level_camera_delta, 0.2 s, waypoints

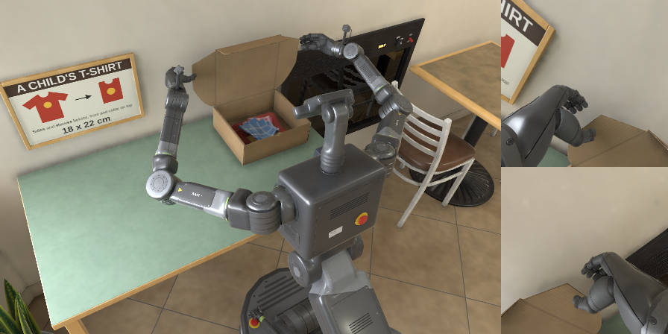R 265 844 1595, -98 20 1, 1 0 100, 46, tips 15 16 124, 21 77 125, 4 77 125, -13 78 121, -27 80 109. L -203 845 1332, 50 21 84, 86 0 -52, 45, tips 15 -17 124, 21 -77 126, 4 -77 125, -12 -78 121, -27 -80 110. Base. Camera 1157, 3 71 70, 100 -4 0

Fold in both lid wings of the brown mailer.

R483500491500502500499t500501500i500499500r500500500l500499500 L516500510500498500499t500500500i500500500m500500500r499501500l500500500 B500500500
